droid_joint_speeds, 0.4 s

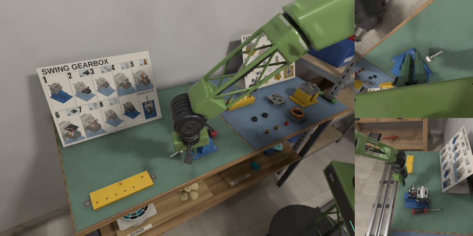R joints -7 35 107 -15 49 88, 773 37 60, -15 -22 -96, 92 31 -22, 7. Torso joints 562. Base. Camera 794 536 680, 7 -74 -67, -98 -16 8

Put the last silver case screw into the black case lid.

[-0.10, 0.02, -0.06, -0.60, 0.48, -1.25, 1.00, 0.000, 0.000, 0.000, 0.000]
